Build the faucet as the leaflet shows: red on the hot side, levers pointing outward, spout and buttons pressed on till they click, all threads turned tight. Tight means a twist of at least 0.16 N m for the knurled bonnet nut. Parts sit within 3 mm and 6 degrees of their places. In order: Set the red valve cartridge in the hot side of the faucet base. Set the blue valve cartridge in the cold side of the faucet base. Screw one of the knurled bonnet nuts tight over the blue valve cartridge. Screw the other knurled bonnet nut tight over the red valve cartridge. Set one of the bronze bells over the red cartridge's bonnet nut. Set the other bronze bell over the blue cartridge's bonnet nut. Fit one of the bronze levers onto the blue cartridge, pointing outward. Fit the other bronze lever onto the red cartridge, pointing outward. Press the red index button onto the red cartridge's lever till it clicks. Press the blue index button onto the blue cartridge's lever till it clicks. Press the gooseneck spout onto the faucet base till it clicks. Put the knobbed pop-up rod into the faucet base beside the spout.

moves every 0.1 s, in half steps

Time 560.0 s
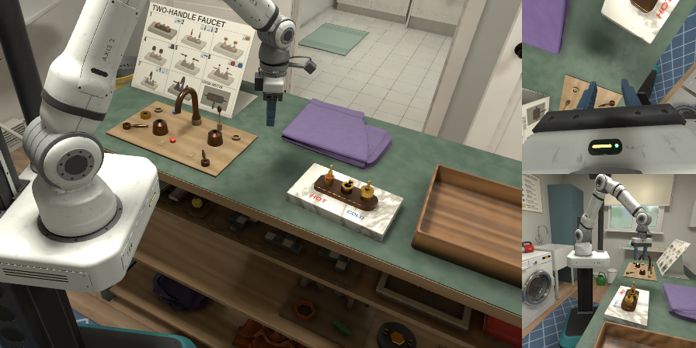C537 R509643503500600500501500400045e453532454

R409486559500462500500
R409488559499464502500
R409490559499464502500
R411490560502464501500
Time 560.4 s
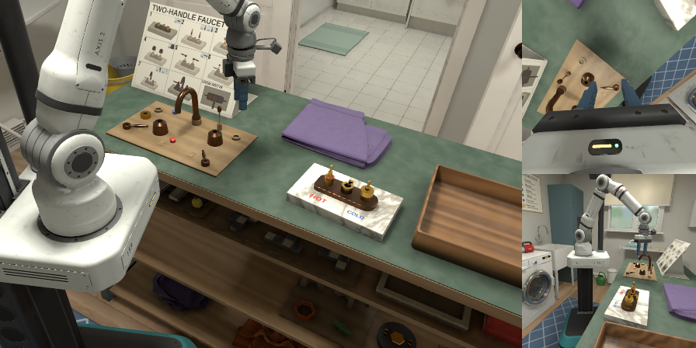C537 R489640515501600499529499404045e443529457

R409492559502464501500
R409494561500464500500
R409498561499462502500
R409500559499462502500
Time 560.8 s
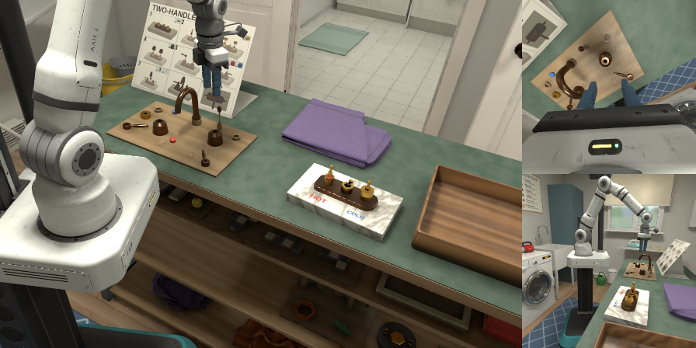C537 R469638528500600499555499416045e435528461

R409504559502464501500
R409506561502464501500
R409510561500464500500
R409516559500464500500
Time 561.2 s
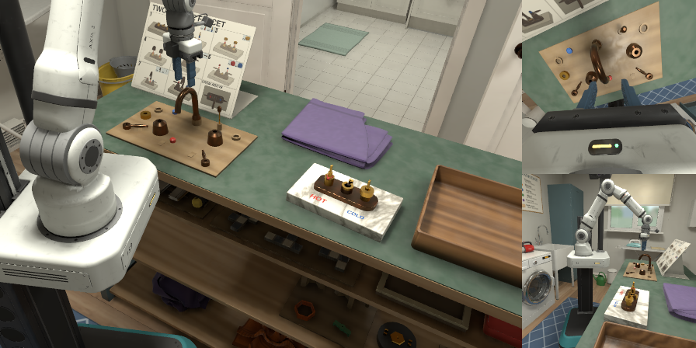C537 R450640541501600500575499434045e428530467

R409522559501462503500
R410526557501462503500
R414534556502464501500
R417546555500464500500
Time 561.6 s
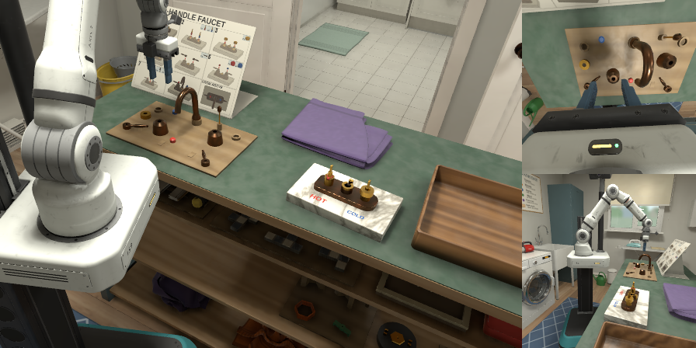C537 R430646554501600500591499458045e421535477

R423558551500464500500
R433570546502464501500
R449582534502464501500
R465586522502468501500
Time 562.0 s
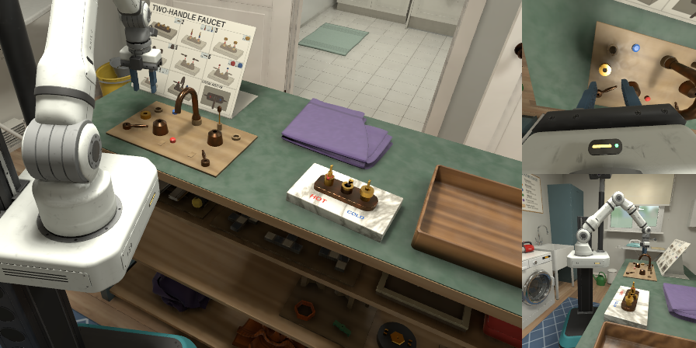C537 R417661562501600500599499484045e415544489

R481572513500476500500
R492550506500482500500
R499526502502490501500
R502510501
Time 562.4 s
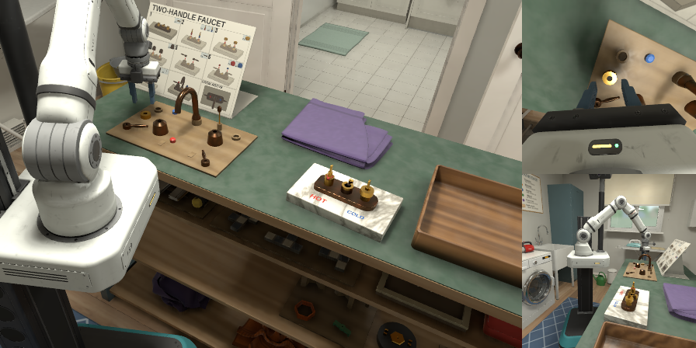C537 R415670564501600501600499495045e414550495

R501504498
hold
R500502500
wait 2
R501518498499500502500
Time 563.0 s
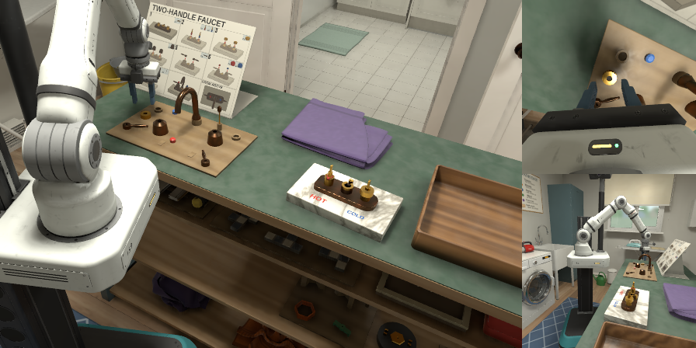C537 R415670564501600501600499495045e414550495

R501536498
R503544499497500501500
R501542498
R501538498
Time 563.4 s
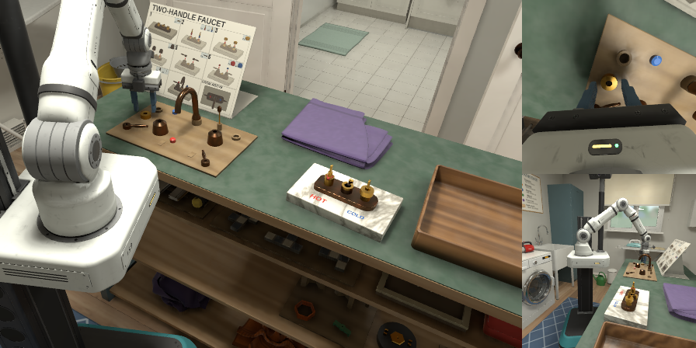C537 R416678563500600500600500495045e415555499

R501530498
R501518498
hold
hold
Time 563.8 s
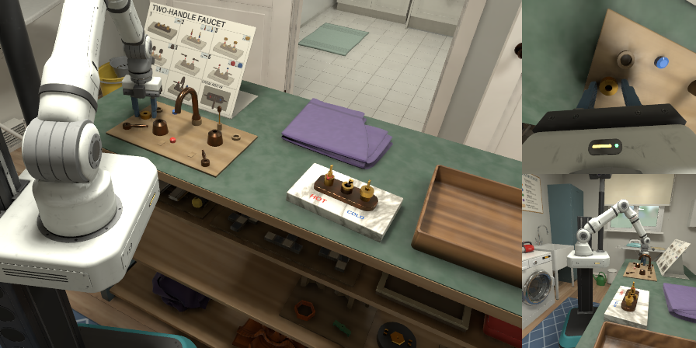C537 R416682563500600500600500495045e415557501

R500502500500500500460
R500502500500500500460
R500502500500500500460
R500502500500500500462
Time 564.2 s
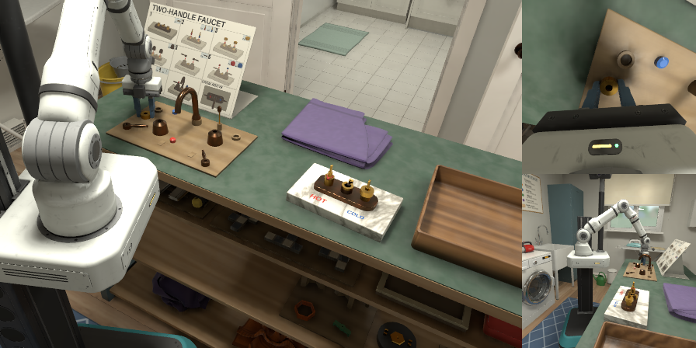C537 R416682563500600500600500495032e415557501

hold
hold
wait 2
R502478501500496500500
R504452499500490500500
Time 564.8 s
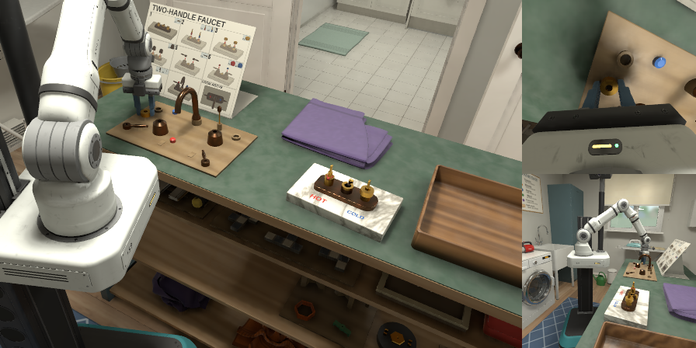C537 R416679563500600500600500497032e415556500

R511424493500484500500
R517408487500478500500
R530402478500474500500
R545404472498474499500
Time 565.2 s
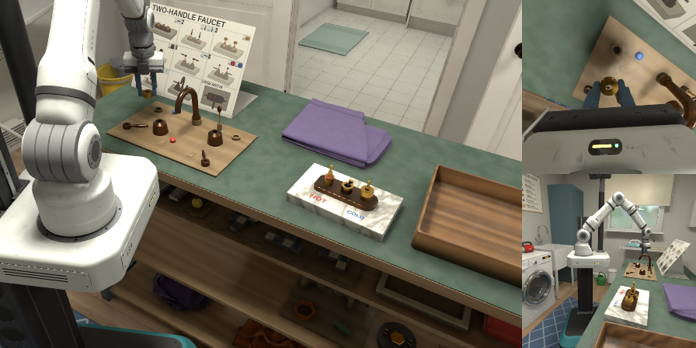C537 R420661560499600500599500512032e417544490

R558414464498474499500
R567426456498474499500
R575436451500474500500
R582446449500474500500
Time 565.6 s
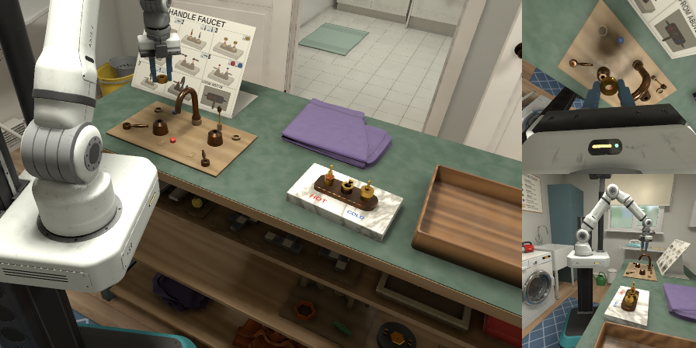C537 R436643550499600500594501533032e422534476

R587458446499474497500
R590468443499474497500
R591476439498474499500
R593482440500474500500
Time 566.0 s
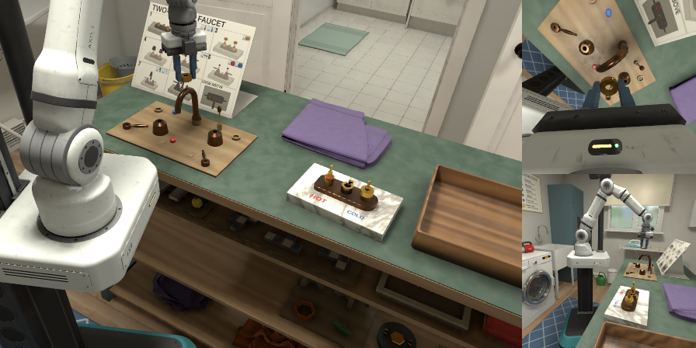C537 R455636537499600500586501552032e428529465

R593488440501474498500
R593492440499474497500
R596498438498474499500
R596502438498474499500
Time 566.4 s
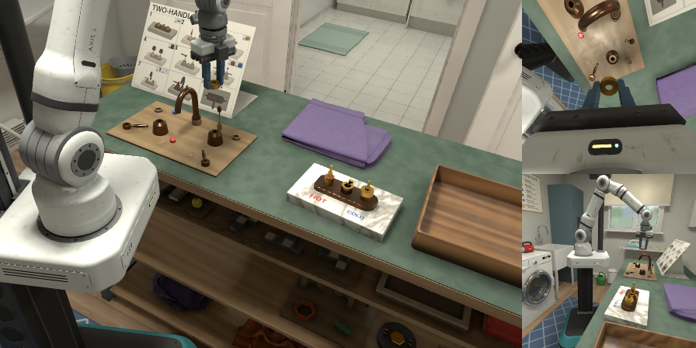C537 R473634526499600500575501566032e434527458

R596506438501474498500
R594508438501474498500
R593512440499474497500
R595516440499474497500
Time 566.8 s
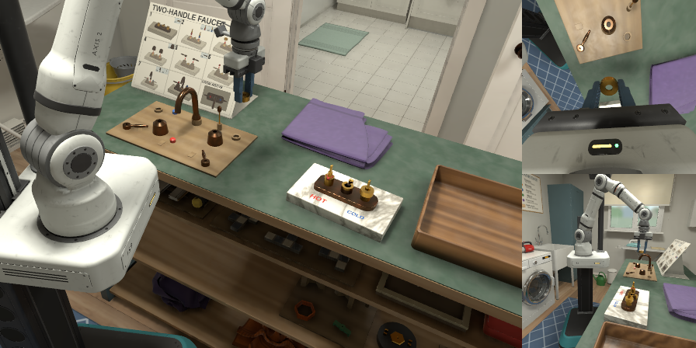C537 R496635511500600500559500581032e442528454

R595520440498474499500
R593520440500474500500
R593522440501474498500
R593526440501474498500
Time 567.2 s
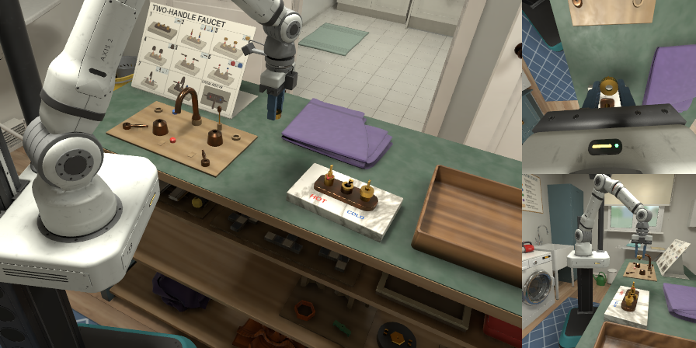C537 R517640498500600500542500591032e453531452

R591530441498474499500
R591532441499474497500
R590534443501472498500
R588536442501474498500
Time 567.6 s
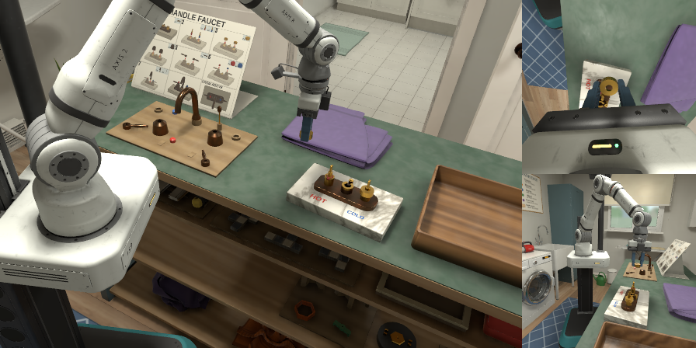C537 R536646485500600500522500597032e466537450

R585542445498476499500
R577546451498476499500
R553542465501480498500
R530534480501488498500
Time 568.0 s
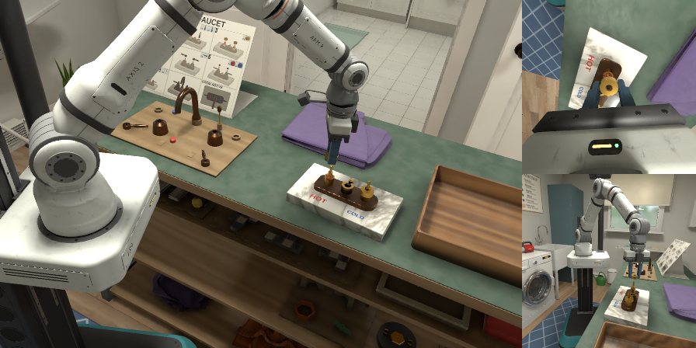C537 R550655476500600500507500600032e478546447

R513520492501494498500
hold
hold
hold
hold
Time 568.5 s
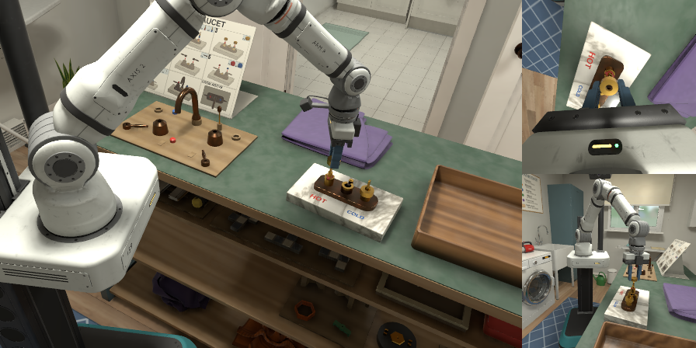C537 R551657475500600500505500600032e480548447

hold
R500502500
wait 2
R497514501499500502500
R495528503
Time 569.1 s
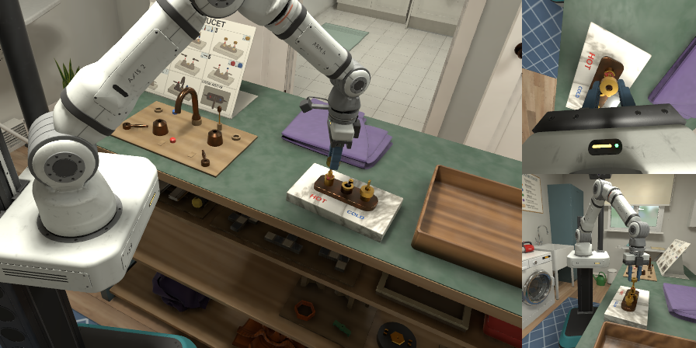C537 R551658475499600500505500600032e480548447

R495536503
R497536501
R498532499
R500528500
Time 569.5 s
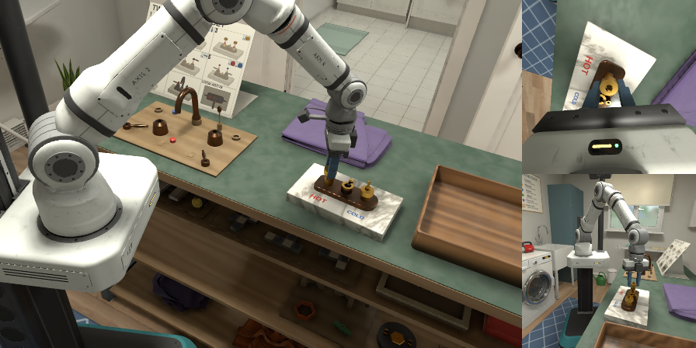C537 R551666475499600500505500600032e483551449

R500522500
R500516500
R498510499
hold
hold
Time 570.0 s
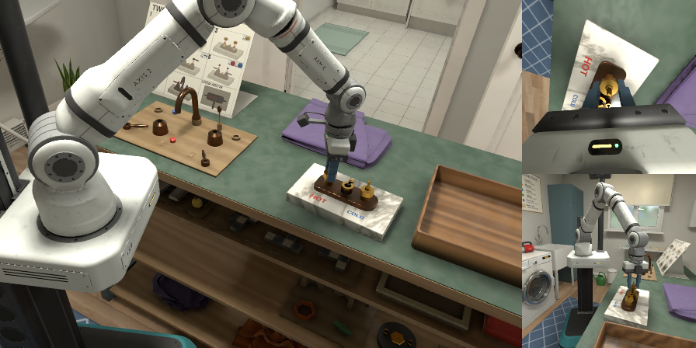C537 R551668475500600500505500600032e484553449

R498508499500546500500
R498508499500590500500
R498508499500606500500
R498508499500608500500
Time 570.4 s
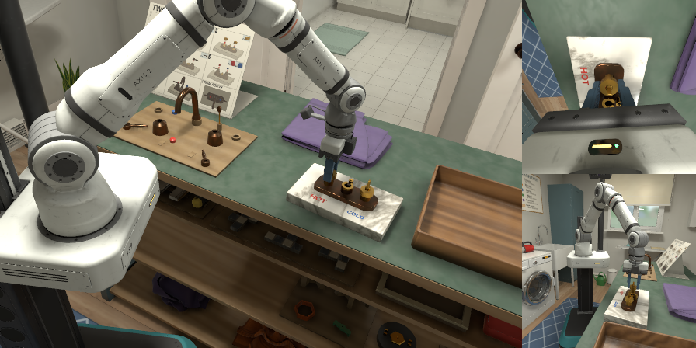C537 R551668475500600500546500589032e484553449

R498508499500608500500
R498508499502608501500
R498508499502608501500
R498508499500608500500
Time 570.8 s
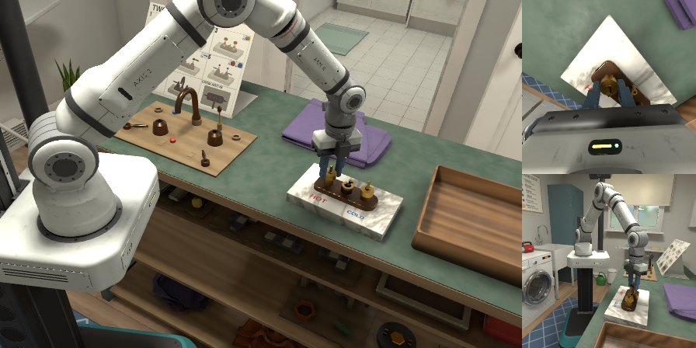C537 R551668475500600500598500519032e484553449

R498508499499608502500
R496508499499608502500
R496506499500608500500
R496506499499608502500
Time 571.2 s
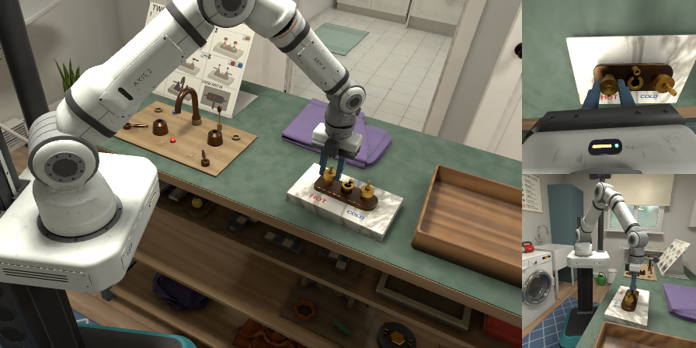C537 R551668475500600500582500443032e484552449

R496506499501610503500
R496506501502610501500
R496506501499608502500
R496506501501608503500
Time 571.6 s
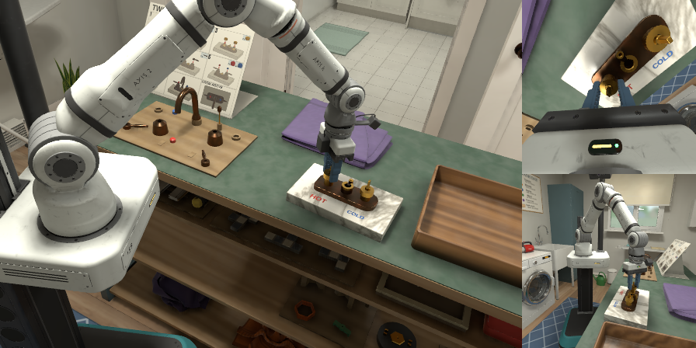C537 R551668475500600500515500401032e484552449

R496506501501608503500
R496506501501608503500
R496506501502608501500
R497506501502608501500
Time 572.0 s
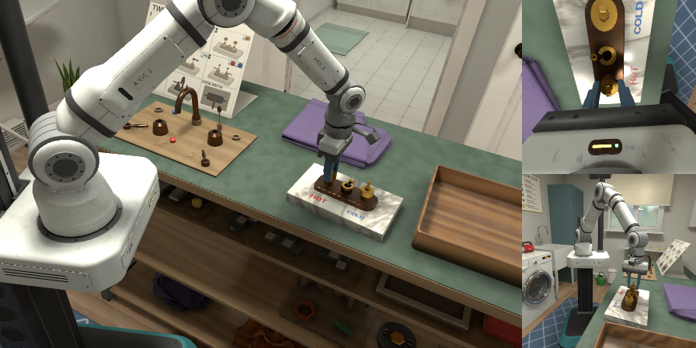C537 R551668475500600500439500420032e484552449

R497506501502608501500
R497506501502608501500
R497506501502608501500
R497506501500610500500
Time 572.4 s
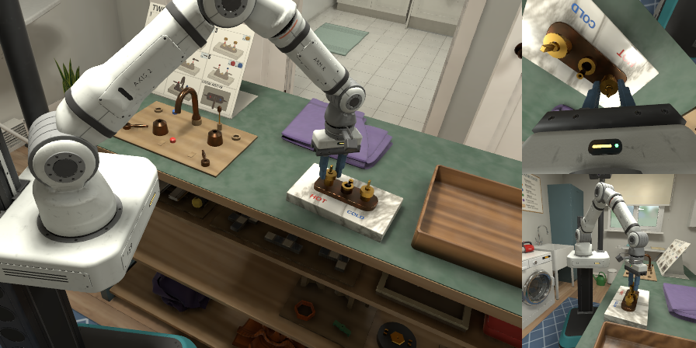C537 R551668475500600500402500478032e484553449

R497506501500610500500
R497506501502608501500
R497506501500608500500
R497506501500600500510
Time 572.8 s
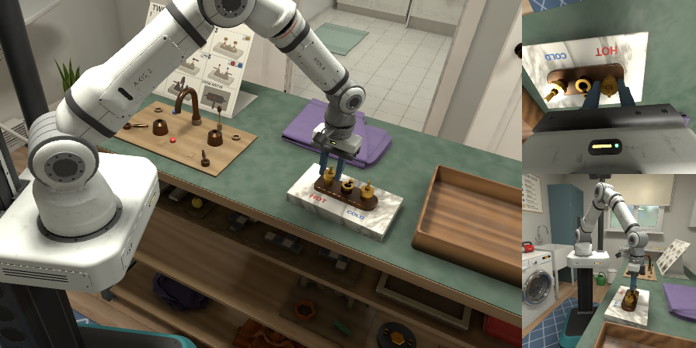C537 R551668475500600500423500564032e484553449

R497506501500564500506
hold
hold
hold
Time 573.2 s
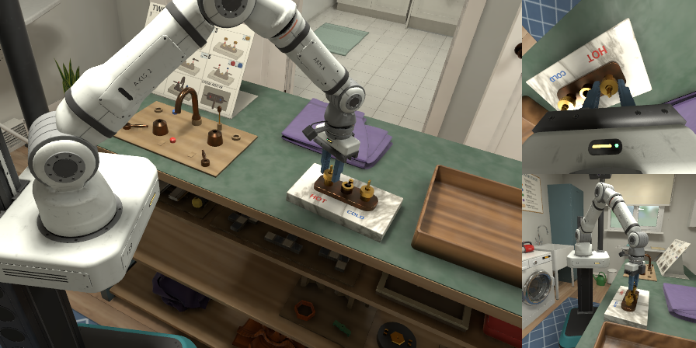C537 R551668475500600500444500583032e484553449

hold
hold
hold
hold
hold
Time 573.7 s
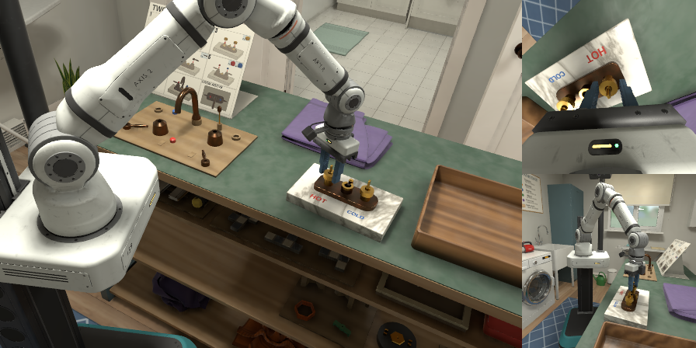C537 R551668475500600500444500583038e484553449

R500502500500456500500
R500502500500408500500
R500502500500390500500
R500502500500390500500
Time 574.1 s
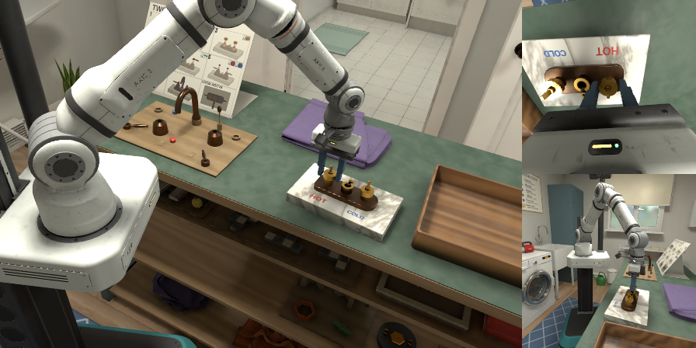C537 R551668476500600500414500551038e484553449

R500502500500390500500
R500502500500390500500
R500502500500390500500
R500502500500390500500
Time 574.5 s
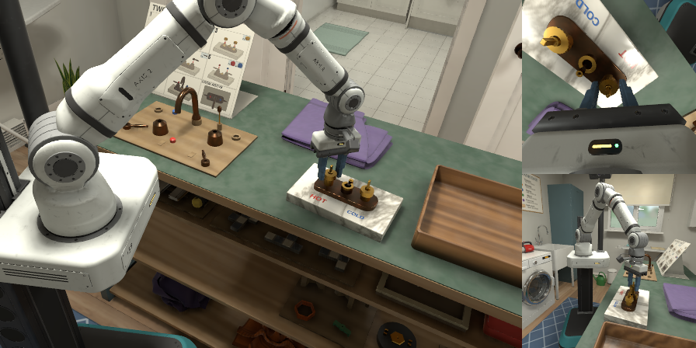C537 R551668476500600500408500461038e484553449

R500502500500390500500
R500502500500390500500
R500502500500388500500
R498502499500388500500
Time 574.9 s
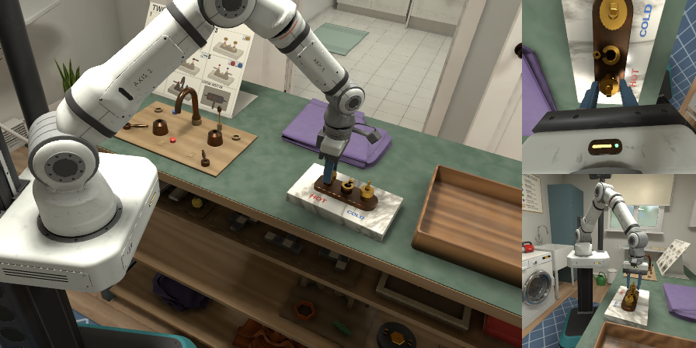C537 R551668476500600501457500410038e484553449

R498504499500390500500
R500502500500390500500
R500502500500390500500
R500502500498390499500
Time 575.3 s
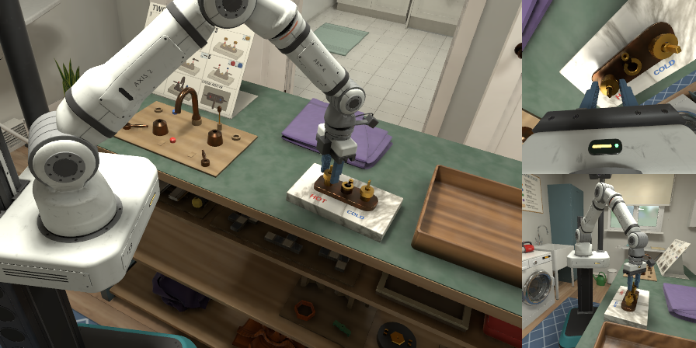C537 R551669476499600501548501412038e484553449

R500502500498390499500
R500502500500390500500
R498502499500390500500
R498502499500390500500
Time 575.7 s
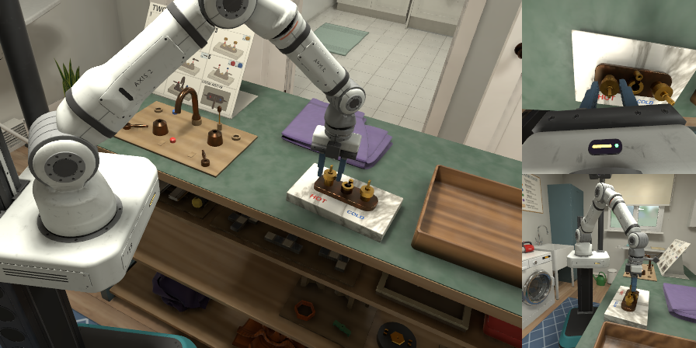C537 R551669475499600500597501476038e484553449

R500502500500388500500
R500502500500388500500
R500502500500390500500
R500502500500390500500
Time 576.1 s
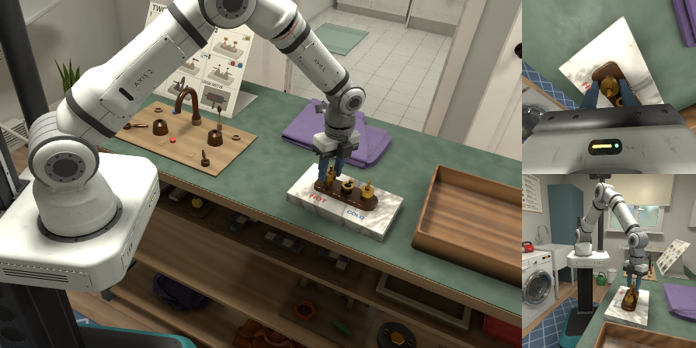C537 R551669476499600500583501556038e484553449

R500502500500390500500
R500502500500390500500
R500502500502390501500
R500502500502398501500
